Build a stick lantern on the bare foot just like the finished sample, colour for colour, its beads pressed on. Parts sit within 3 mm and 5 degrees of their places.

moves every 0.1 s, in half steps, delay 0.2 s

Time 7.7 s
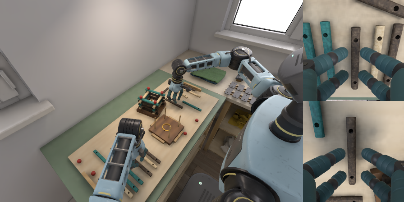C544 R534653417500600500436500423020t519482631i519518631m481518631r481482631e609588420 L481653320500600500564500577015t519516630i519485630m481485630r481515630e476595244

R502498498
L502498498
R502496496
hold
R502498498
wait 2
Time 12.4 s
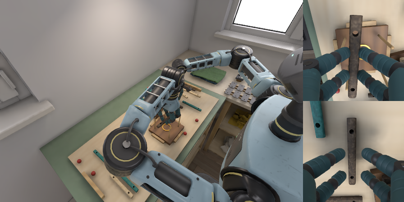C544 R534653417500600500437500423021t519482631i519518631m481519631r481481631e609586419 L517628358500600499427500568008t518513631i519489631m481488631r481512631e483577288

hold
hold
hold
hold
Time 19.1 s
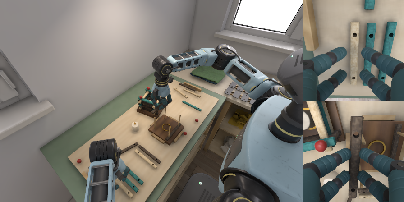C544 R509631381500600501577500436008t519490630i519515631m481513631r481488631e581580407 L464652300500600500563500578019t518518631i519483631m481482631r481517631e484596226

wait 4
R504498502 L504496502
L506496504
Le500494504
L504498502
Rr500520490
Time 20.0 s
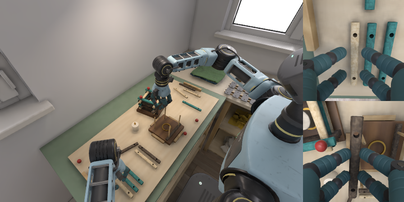C544 R509631382500600501577501436008t519490630i519515631m481513631r481488631e581580408 L464652300500600500563500577019t518518631i519483631m481482631r481517631e484596226

hold
hold
L506510492
R502500498 L511520485
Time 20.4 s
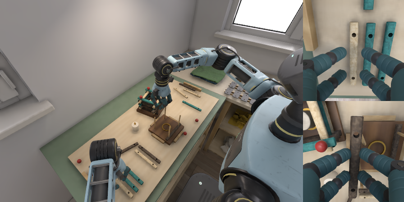C544 R509631382500600501577501436008t519490630i519515631m481513631r481488631e581580408 L464652300500600500563500577019t518518631i519483631m481482631r481517631e484596226

R503500488500498500500 L511532483500502500500
R501502476500496500500 L509536485
R502508466500492500500 L507536490
R500512462498492500500 L504532494
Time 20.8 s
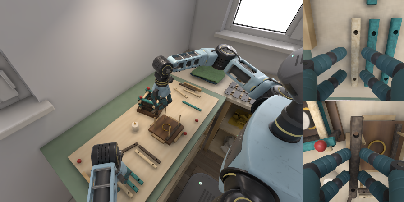C544 R509631381500600501577500437008t519490630i519515631m481513631r481488631e581580407 L465655298500600500564500577019t518518631i519483631m481482631r481517631e485596225

R502518472 L502520494
R501522484 L496510494
R502532494500498500500 L494502492
R502544498 L493502490t500498500i500503499m500504499r500496499
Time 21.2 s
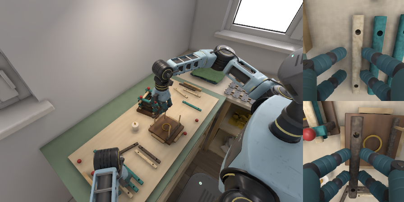C544 R509633376500600500580500440008t519490630i519515631m481513631r481488631e579580406 L465660297500600500564500577019t518518631i519483631m481482631r481517631e485597224

R502562500 L494500492t500494498i500509497m500509497r500491497
R504576500 Lt500494498i500510497m500510497r500490497
R504588500 L504498502t500502501i500497501m500497501r500503501
R504590500 L508502506i500493502m500494502r500506502
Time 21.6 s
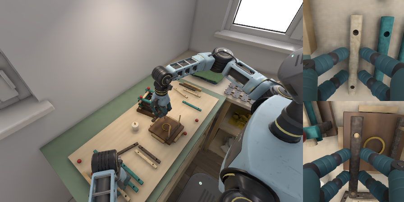C544 R509639375500600500580500440008t519490630i519515631m481513631r481488631e579583407 L464661296500600500564500577014t518516630i519486630m481485630r481514630e486598223

R502580500 L508508506i500492502m500493502r500507502
R502562500 L506510504i500496501m500496501r500503501
R502536500 Lm500499500
R504518500 Li500500501
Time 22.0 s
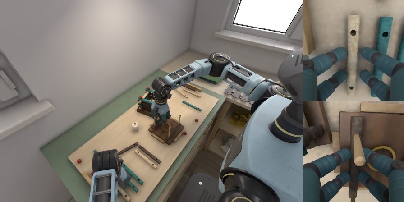C544 R509654375500600500580500440008t519490630i519515631m481513631r481488631e578589407 L464661296500600500564500577019t518517631i519483631m481482631r481518631e486598223

Lm500501500
Li500501500
R502500500
hold
Rt500505498i500490497m500489496r500511496 Lt500495500i500506500m500505500r500495500
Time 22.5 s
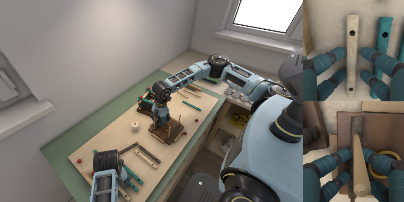C544 R509657375500600500580500440008t519490630i519515631m481513631r481488631e578591407 L464662296500600500564500577019t518518631i519482631m481482631r481518631e485598223

Rt500499500i500499500m500499500r500499500
Rt500498500i500502500m500502500r500498500 Lt500494500m500505500r500494500
Rt500496500i500504500m500504500r500496500 L504502500t500495500i500507499m500505500r500494500
Rt500496500i500505500m500505500r500496500 Lt500499500i500507499m500501500r500499500
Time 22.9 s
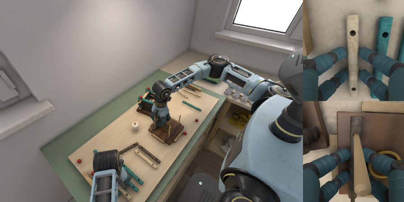C544 R509657375500600500580500440011t519488631i519515632m481513632r481486632e578591407 L464662296500600500564500577013t518513631i519484632m481486631r481515631e485598223

Rt500497500m500504500 Lt500496498i500510496m500507497r500492497
Ri500503500m500504500r500497500 Lt500491495i500516492m500515493r500485493
Ri500503500 Lt500487494i500522490m500521490r500479490
R502492500r500498500 L502496500i500520491m500520491
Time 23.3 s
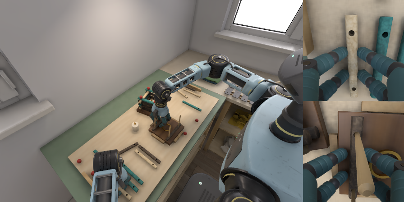C544 R509657375500600500580500440019t519484631i519519631m481517631r481483631e578591407 L465662296500600500564500577010t518512631i519486632m481487631r481513631e485598223

R502478498r500498500 L502486498r500481491
R502448500t500499500i500499500 L504474502m500519491
R506412502i500497500m500499500 L509462511
R511378511t500498500r500501500 L520458527
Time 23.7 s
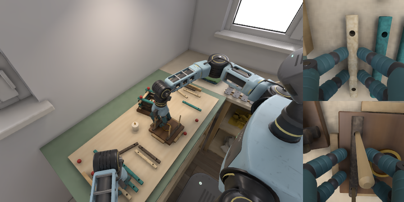C544 R509656375500600500580500440021t519484631i519522631m481519631r481481631e578591407 L465661296500600500564500577008t518511631i519487631m481488631r481512631e485598223

R521358521r500501500 L535458552
R536360540 L548458575
R552378561 L560456596
R571416584500492500500e580470535 L568454606e460474598
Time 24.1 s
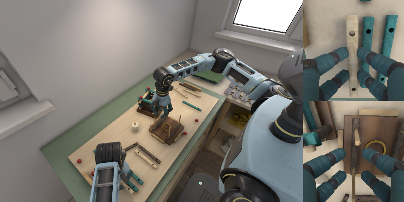C544 R510637377500600500580500440021t519482631i519519631m481518631r481482631e580584408 L468655301500600500564500577008t518511631i519487631m481488631r481512631e484597225

R586462603500478500500e600494544 L573452613
R597504616500458498500e609516547 L573450615
R603536622500436498500e614532543 L575452615
R603554622500416498500 L575452615
